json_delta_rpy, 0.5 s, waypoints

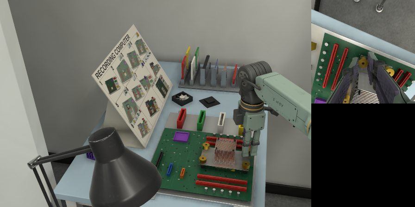R 509 97 63, 0 0 -100, -38 93 0, 19. Base. Camera 509 1024 809, 24 -81 -54, -97 -25 -5

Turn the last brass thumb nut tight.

{"arm": {"position": {"x": 1.1, "y": 0.6, "z": 0.6}, "rotation": {"roll": 0.0, "pitch": 0.1, "yaw": -5.6}, "grip": 0.29}, "base": {"forward": 0.5, "left": -0.4, "turn_left": 0.0}}
